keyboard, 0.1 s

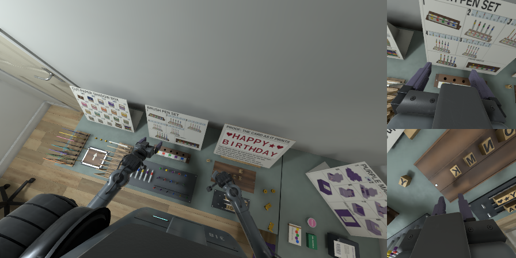R 160 940 -42, 0 100 -1, 74 -1 -67, 33. L -250 776 173, 18 74 65, 96 0 -26, 94. Base. Camera 1005, 0 95 31, 100 0 0

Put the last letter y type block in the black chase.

R> a9 f2 w25 q9
